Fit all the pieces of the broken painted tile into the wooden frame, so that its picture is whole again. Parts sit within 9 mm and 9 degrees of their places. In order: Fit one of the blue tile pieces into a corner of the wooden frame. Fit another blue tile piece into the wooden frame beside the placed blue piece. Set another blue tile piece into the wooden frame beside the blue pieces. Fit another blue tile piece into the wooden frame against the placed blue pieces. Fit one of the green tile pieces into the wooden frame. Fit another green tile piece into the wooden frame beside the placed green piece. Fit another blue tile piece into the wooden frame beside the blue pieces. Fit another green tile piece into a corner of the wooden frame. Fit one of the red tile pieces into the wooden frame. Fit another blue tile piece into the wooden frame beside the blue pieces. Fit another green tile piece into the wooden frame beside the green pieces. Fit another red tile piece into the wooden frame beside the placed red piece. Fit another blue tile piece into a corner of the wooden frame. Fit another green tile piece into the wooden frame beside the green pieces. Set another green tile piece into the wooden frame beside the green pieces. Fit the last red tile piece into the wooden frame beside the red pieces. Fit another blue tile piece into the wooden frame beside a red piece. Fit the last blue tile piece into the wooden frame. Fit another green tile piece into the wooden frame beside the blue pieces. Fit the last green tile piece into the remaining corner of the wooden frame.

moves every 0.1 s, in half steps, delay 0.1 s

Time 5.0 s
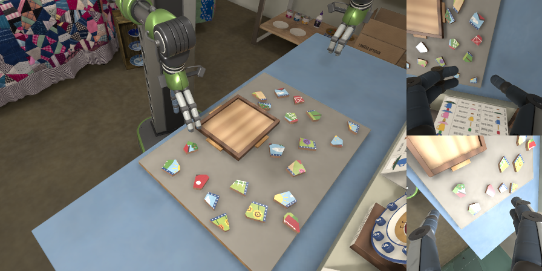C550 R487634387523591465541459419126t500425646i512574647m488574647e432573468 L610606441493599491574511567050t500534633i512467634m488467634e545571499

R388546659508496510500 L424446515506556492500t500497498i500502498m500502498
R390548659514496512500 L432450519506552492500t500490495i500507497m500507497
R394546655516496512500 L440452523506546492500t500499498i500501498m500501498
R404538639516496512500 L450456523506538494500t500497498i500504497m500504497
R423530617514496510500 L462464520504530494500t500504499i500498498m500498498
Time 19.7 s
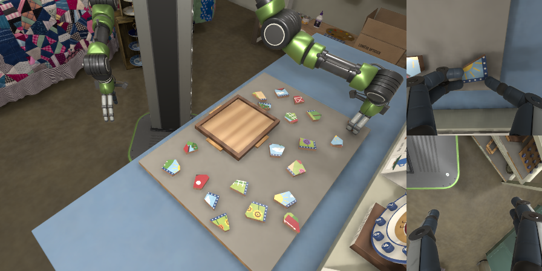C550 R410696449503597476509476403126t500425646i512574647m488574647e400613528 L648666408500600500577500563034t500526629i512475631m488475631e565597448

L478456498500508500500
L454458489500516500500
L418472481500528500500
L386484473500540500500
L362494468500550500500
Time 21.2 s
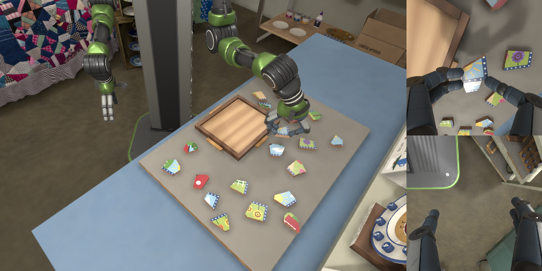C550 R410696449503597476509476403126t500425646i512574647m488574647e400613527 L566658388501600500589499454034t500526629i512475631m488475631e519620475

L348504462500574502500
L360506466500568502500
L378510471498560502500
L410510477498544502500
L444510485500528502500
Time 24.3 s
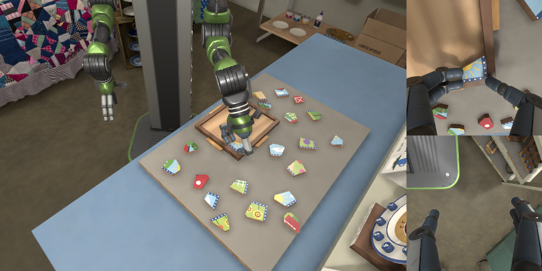C550 R410696449503597476509476403126t500425646i512574647m488574647e400613528 L533665379500600500551500414036t500527629i512474631m488474631e516621479

Lt500504500i500496500m500496500
hold
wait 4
L500496502
L500488502
L508480504500494500500
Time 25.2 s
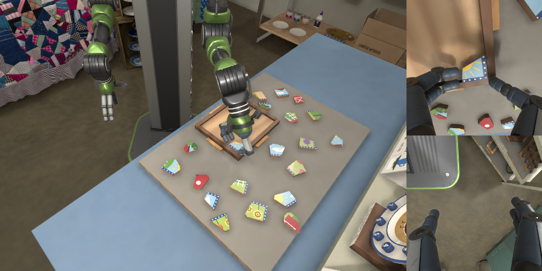C550 R410696449503597476509476403126t500425646i512574647m488574647e400613528 L533665379500600500551500414047t500532629i512469631m488469631e516621479

L522470508500486500500
L550468517500470500500
L586472527500450500500
L622480537500430500500
L646488546500414500500
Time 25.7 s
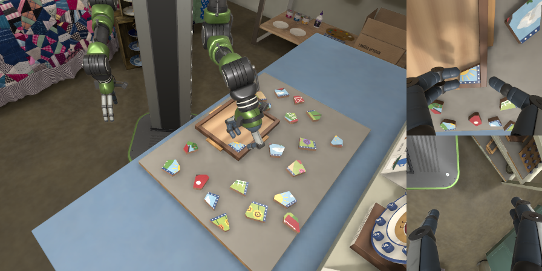C550 R410696449503597476509476403126t500425646i512574647m488574647e400613528 L541659381500600500565500424047t500532629i512469631m488469631e516621478

L659494550500406500500
L665498552500402498500
L667498552500402498500
L667498552502404498500
L667498552502406498500
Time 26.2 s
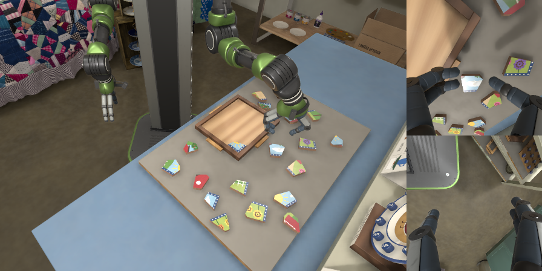C550 R410696449503597476509476403126t500425646i512574647m488574647e400613528 L576658392499600499599501485047t500532629i512469631m488469631e522620471

L667498552502408498500
L667498552502412498500
L665498552502414498500
L651498548500422498500
L632496543500434498500
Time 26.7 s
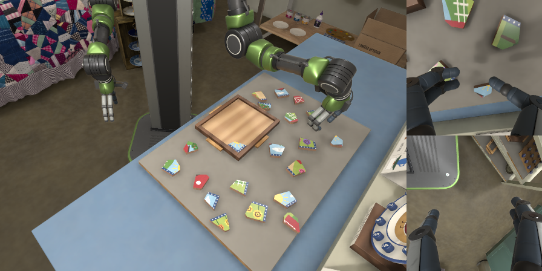C550 R410696449503597476509476403126t500425646i512574647m488574647e400613528 L618658404499600500581501559047t500532629i512469631m488469631e547610455

L598496533500452498500
L560496521502470498500
L528496510500484498500
hold
hold
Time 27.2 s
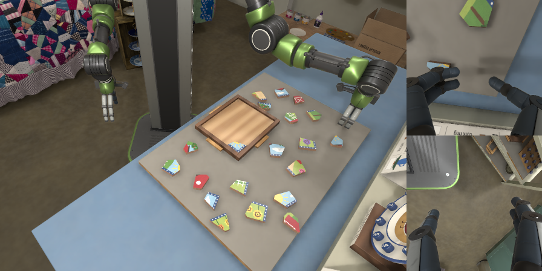C550 R410696449503597476509476403126t500425646i512574647m488574647e400613528 L635658409500600500560500580047t500532629i512469631m488469631e558603450

hold
L500498502
B504497500
B511491500
B518484500
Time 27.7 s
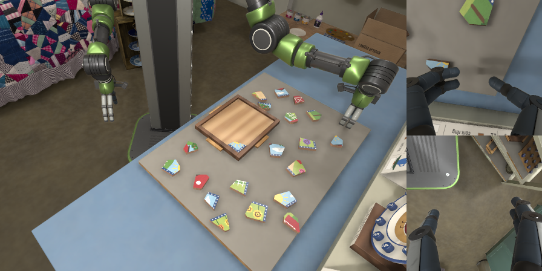C550 R409695449503597476509476403126t500425646i512574647m488574647e400613527 L635658409500600499559501580047t500532629i512469631m488469631e558603450

B525477500
B532471500
L494498498502500500500 B538466500
B542463500
B546460500
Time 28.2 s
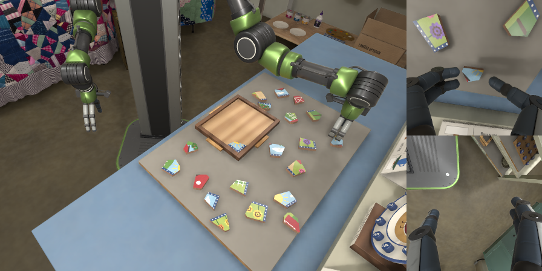C550 R394696432503597476509476403126t500425646i512574647m488574647e386613513 L619658392500600500560500580047t500532629i512469631m488469631e544603436

B549457500
B551455500
B551455500
B550456499
B549457499
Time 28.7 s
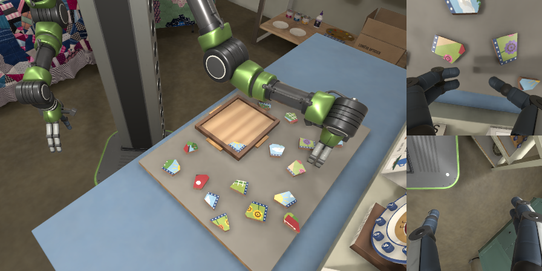C550 R369696406503597476509476403126t500425646i512574647m488574647e362613487 L594658365500600500559500580047t500532629i512469631m488469631e520603409

B546459500
B542463500
B537468500
B531472500
B525478500
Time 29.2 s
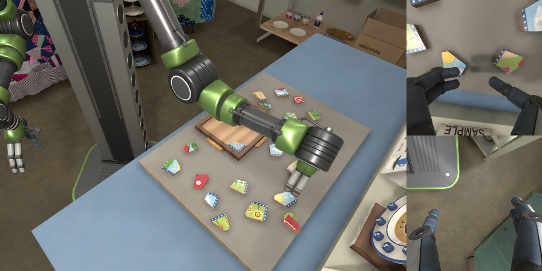C550 R348696383503597476509476403126t500425646i512574647m488574647e340613463 L573658343500600500560500580047t500532629i512469631m488469631e498603386

B518484500
B511491500
hold
hold
hold
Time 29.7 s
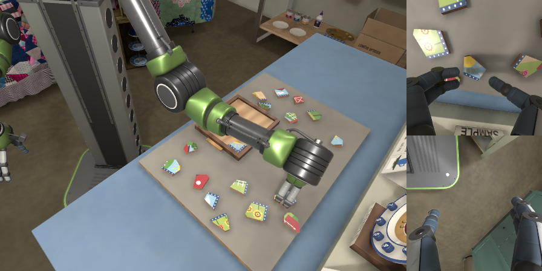C550 R342696376503597476509476403126t500425646i512574647m488574647e332613455 L567658336500600500560500580047t500532629i512469631m488469631e490603377

hold
hold
L496496498
hold
hold
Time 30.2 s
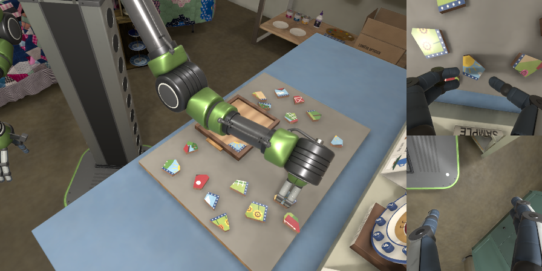C550 R342696376503597476509476403126t500425646i512574647m488574647e333613455 L568658336500600500560500580047t500532629i512469631m488469631e491603377

hold
L498514502
L496530500
L496540500
L496540500
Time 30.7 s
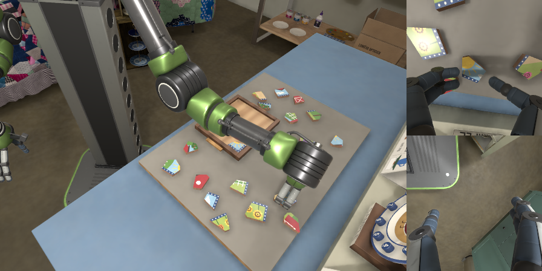C550 R343696377503597476509476403126t500425646i512574647m488574647e333613455 L568661336500600500560500580047t500532629i512469631m488469631e491603377

L498534500
L498524502
hold
L498502502
hold
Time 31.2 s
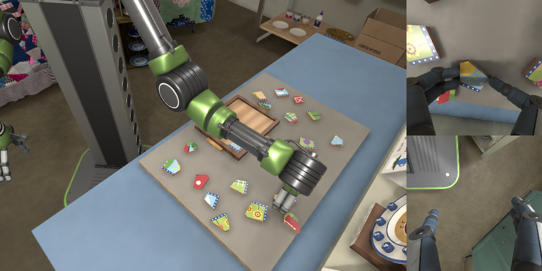C550 R343696377503597476509476403126t500425646i512574647m488574647e333613455 L567668336500600500560500580047t500532629i512469631m488469631e491603377

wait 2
Lt500495500i500505500m500505500
hold
Lt500495500i500505500m500505500
Lt500499500i500501500m500501500
Lt500497499i500503499m500503499
Li500503498m500503498
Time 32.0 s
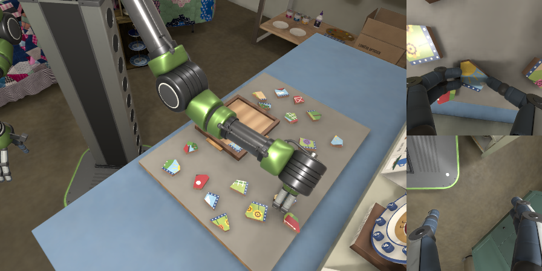C550 R343696377503597476509476403126t500425646i512574647m488574647e333613455 L567667336500600500560500580039t500528629i512472631m488472631e491602377

Lt500495498i500505498m500505498
Lt500494498
Li500506498
Lt500493497m500506498
hold
Lt500492497i500507498m500507498
hold
L498496502t500490496i500508497m500508497
L498492502
L498484502
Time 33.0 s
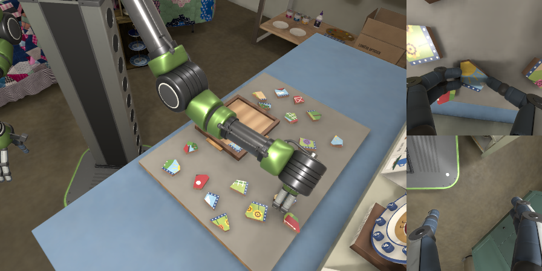C550 R343696377503597476509476403126t500425646i512574647m488574647e333613455 L567667336500600500560500580039t500528629i512472631m488472631e491602377

L498470504t500489495i500509497m500509497
L496458506
L490454522
L478458544500498500500
L463470574500494500500
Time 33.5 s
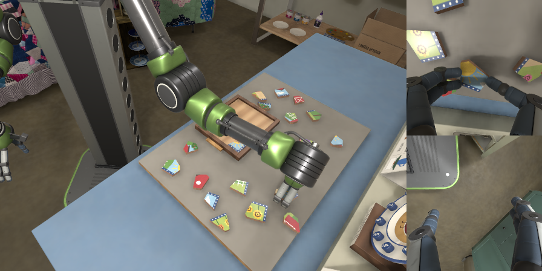C550 R343696377503597476509476403126t500425646i512574647m488574647e333613455 L566659339500600500559500580039t500528629i512472631m488472631e488605380

L449484601500490500500
L439494621500486500500
L433498633500484502500
L428500637500482502500
L428502637500480500500
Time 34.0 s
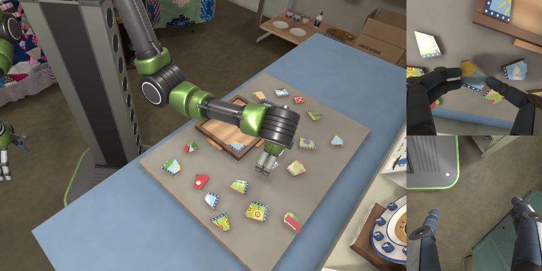C550 R343696377503597476509476403126t500425646i512574647m488574647e333613455 L554658362500600499552501585039t500528629i512472631m488472631e476615393

L435506627502480500500
L443508609502482500500
L457510582502484502500
L473510552
L488506526
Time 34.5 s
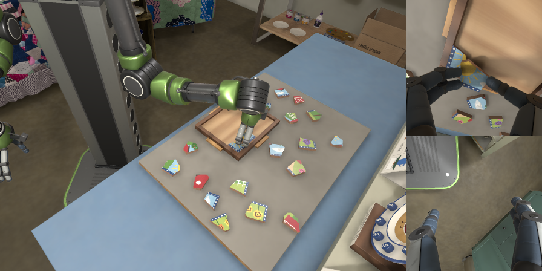C550 R342696377503597476509476403126t500425646i512574647m488574647e333613455 L542659387500600499539501592039t500528629i512472631m488472631e459620407

L496504510500498500500
hold
hold
L498498500502500500500
hold
hold
